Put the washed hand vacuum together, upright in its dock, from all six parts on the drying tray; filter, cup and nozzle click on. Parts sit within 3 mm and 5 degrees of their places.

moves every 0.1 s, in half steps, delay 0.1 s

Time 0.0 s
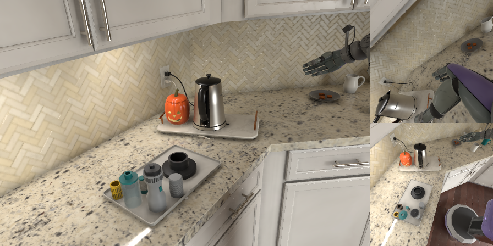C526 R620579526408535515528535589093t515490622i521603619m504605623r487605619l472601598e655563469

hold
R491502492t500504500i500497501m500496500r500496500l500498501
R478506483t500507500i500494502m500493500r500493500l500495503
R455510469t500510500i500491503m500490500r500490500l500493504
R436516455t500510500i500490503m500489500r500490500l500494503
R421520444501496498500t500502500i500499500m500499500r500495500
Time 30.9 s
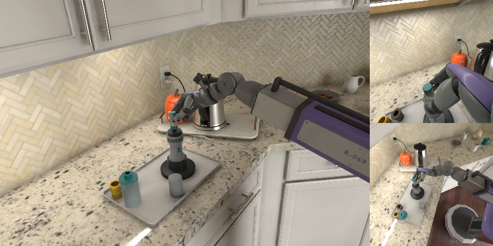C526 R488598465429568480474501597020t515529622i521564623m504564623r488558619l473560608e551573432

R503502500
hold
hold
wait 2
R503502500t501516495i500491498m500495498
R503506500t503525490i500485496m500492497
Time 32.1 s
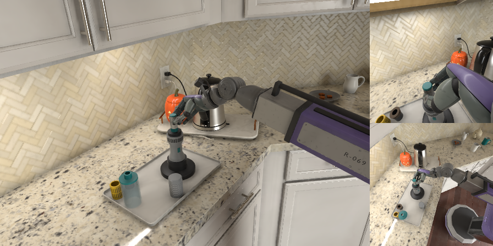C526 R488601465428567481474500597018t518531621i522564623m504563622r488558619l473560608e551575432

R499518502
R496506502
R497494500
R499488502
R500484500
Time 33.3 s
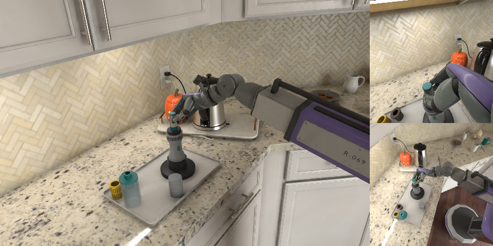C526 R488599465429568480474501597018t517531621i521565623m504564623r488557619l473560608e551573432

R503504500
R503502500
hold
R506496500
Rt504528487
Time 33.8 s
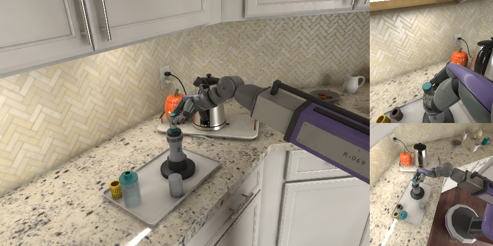C526 R487601465429568480474501597018t517531621i521565623m504564623r488557619l473560608e551575432

hold
R503498500t503522491i499486496m500493497
Rt501508498i500495499m500498499
Rt499500500i500501500m500501500
R504498501t499499500r500501500l500501500
Rm500501500r500502500l500502500
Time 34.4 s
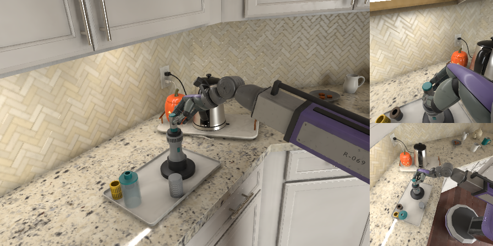C526 R488601465429568480474501597021t518530622i521566623m503565623r488557619l473560608e551575432

R506498500t500500499i500501500m500501500
R506494500t500498499i500503500m500503500r500504500l500504500
R500480500t499493500i500506500m500506500r500509500l500509500
R487466499500498500500t498490500i500508500m500509500r500511500l499513500
R464454492503488497500t498489500i500509500m500511500r500514500l500514499
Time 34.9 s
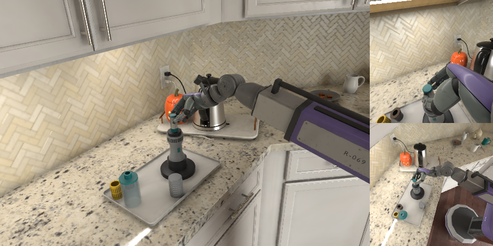C526 R488599465429568481474501597028t517526621i521569623m504568623r488563619l473565608e551574432

R442452484508478494500t499492500i500508500m500509500r500512500l500512499
R433464479511472494500r500509500
R433480473511468494500i500502500
R439496473511466494500
R442506473514464493500
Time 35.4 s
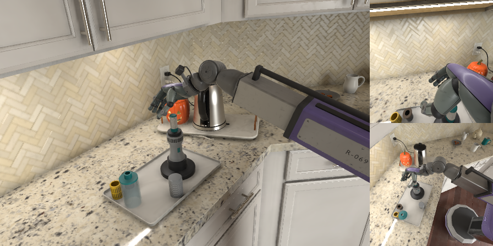C526 R474590461437573472456496590050t515515622i521580623m503580623r488579619l473581606e539564436

R444516472514464493500
R447522472511466494500
R453526472511466494500
R456528472512464492500
R459530474512466492500
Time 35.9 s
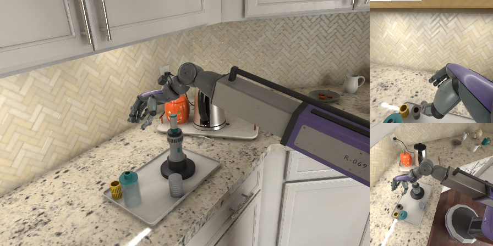C526 R458596452455581463427491568050t515515622i521580623m503580623r488580619l473582606e524566439

R460532476511466494500
R461532474511466494500
R464532474512466492500
R467532477512466492500
R470532479512466492500
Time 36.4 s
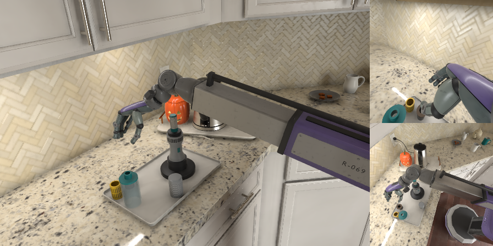C526 R447606445474588461409491541050t515515622i521580623m503580623r488580619l473582606e509570443

R473532479512466492500
R476530479512466492500
R480524483511466494500
R483520485511466494500
R488516489512466492500
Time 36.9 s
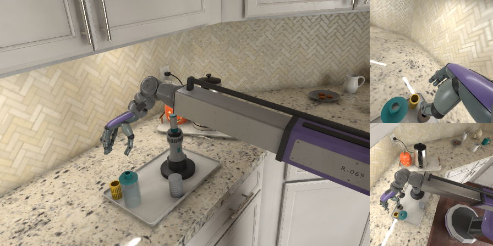C526 R441614441492594466401495510050t515515622i521580623m503580623r488580619l473582606e495574445

R491514489512468492500
R489520488510478495500
R486528485504488498500
R488528487501494498500
R492520491
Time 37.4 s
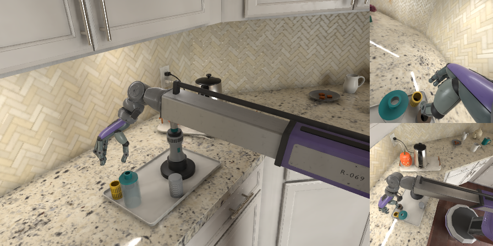C526 R437621438503596472401500488050t515515622i521580623m503580623r488580619l473582606e485576446

R498508493
hold
R501498498
hold
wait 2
R504514495
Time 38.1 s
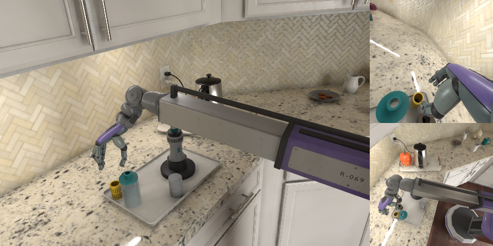C526 R436623437503596473401500488050t515515622i521580623m503580623r488580619l473582606e484579445

R505532491
R505550488
R506558487500502500500
R505556488
R504544490
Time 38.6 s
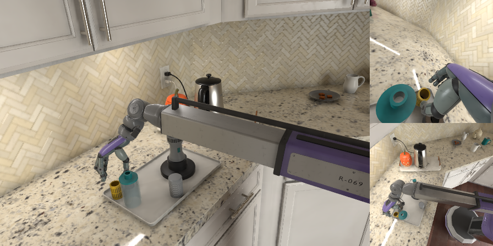C526 R437633434503596473401500489050t515515622i521580623m503580623r488580619l473582606e484588443

R504530493
R502520494
R503508497
hold
hold
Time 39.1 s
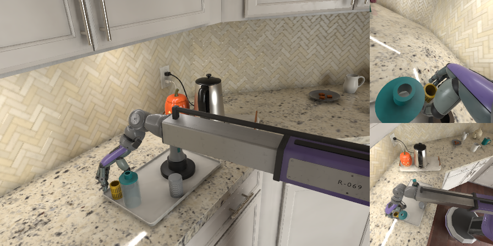C526 R437642433503596473401500489050t515515622i521580623m503580623r488580619l473582606e485595441

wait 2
Rt500502501m501496500r500497500l500497501
Rt500503501i500499500m501495500r500495500l500495501
Rt500503500m500495500r500495500
Rt500503500m500495500r500495500l500495501
Rt500503500i500498500m500495500r500495500l500495501
Rm500495500r500495500l500495500
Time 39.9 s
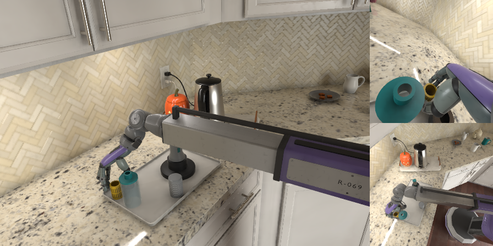C526 R437641433503596473401500489043t515518622i521579623m504574623r488574620l473576607e485595441

Rt500504500m500495500r500495500l500496500
Rt499505500i500497500m500495500r500495500l500496500
Rt499505500i500494500m500495500r500495500l500494500
Rt500500499i500492500m500499500r500495500l500494500
Ri500492500r500495500l500495500
